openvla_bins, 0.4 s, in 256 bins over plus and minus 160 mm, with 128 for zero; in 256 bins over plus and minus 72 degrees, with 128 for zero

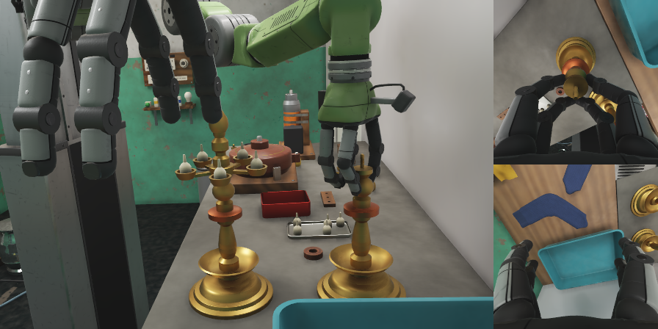R -68 -27 292, 6 96 27, 31 -27 91, 126, tips 18 -74 147, 18 74 147, -18 74 147, -18 -74 147. L 155 25 665, 7 96 26, -66 24 -71, 23, tips 20 19 144, 18 -20 145, -18 -4 145, -18 4 145. Base. Camera 391, -6 -96 -27

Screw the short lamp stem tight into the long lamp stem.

128 128 128 128 128 128 255 128 128 128 128 128 128 128 128 128 128 128 128 129 128 129 128 137 131 18 128 128 128 128 128 129 128 128 128 128 128 128 128 128 128
